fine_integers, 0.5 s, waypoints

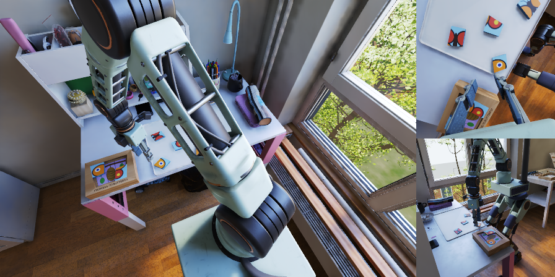R 433 213 80, -3 -3 -100, -76 -64 4, 49. Base. Head -22 55. Camera -13 108 728, 53 -21 -82, -37 -93 0
43284,21320,8003,28116,-13066,-251,4868,0,0,0,-3833,9602

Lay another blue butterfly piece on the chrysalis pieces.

45985,9913,7697,31233,-2309,-17,4868,-1,-2,0,-3839,9601
